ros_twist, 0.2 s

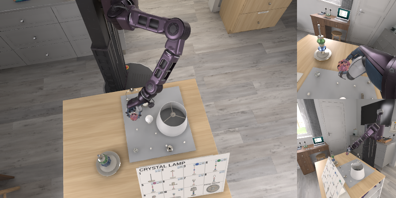R 175 -556 227, 2 -45 -89, -100 -5 0, 22, tips 12 15 104, 12 62 105, 6 37 53, -8 35 48, -18 35 43. Base. Camera 324 -924 1248, -8 42 -91, 99 12 -3

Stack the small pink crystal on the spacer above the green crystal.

twist: {linear: {x: -0.107, y: -0.208, z: 0.071}, angular: {x: -0.01, y: -0.03, z: 0.31}}
gripper: {position: 0.007}
thumb: {thumb_x: 0.000, thumb_y: 0.000, thumb_z: 0.000}
index: {index_x: 0.000, index_y: 0.000, index_z: 0.000}
middle: {middle_x: 0.000, middle_y: 0.000, middle_z: 0.000}
ring: {ring_x: -0.005, ring_y: 0.003, ring_z: -0.006}
little: {little_x: 0.000, little_y: 0.000, little_z: 0.000}
cmd_vel: {linear: {x: 0.000, y: 0.000}, angular: {z: 0.00}}
